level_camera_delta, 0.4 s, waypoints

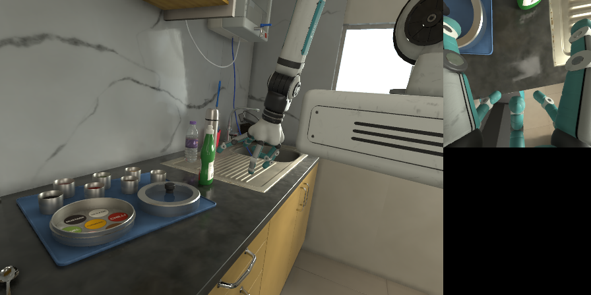R 124 212 757, -16 97 19, 98 17 -4, 104, tips 0 -118 127, 112 -36 130, 24 33 147, 12 -17 93, -39 -12 146. Base. Camera 1204, 2 22 98, 100 -9 0

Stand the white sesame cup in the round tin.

R456476537521548512501t500500501i500500500m500500500r500500501l500500500 B500500500
